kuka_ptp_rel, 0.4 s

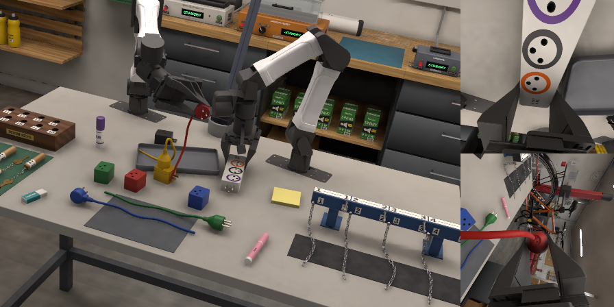R joints 38 20 91 -4 55 61, 404 133 245, 27 93 -24, -24 31 92, 35. L joints 49 -12 138 57 82 -113, 206 157 21, -14 -6 -99, 31 -95 1, 52. Camera 1614 781 819, -81 -37 -45, -47 87 13

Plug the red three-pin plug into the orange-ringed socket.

R: GRIP(24.7)
L: PTP_REL {A1 -0.24, A2 0.09, A3 -0.09, A4 -0.02, A5 0.00, A6 -0.93}
L: GRIP(68.2)
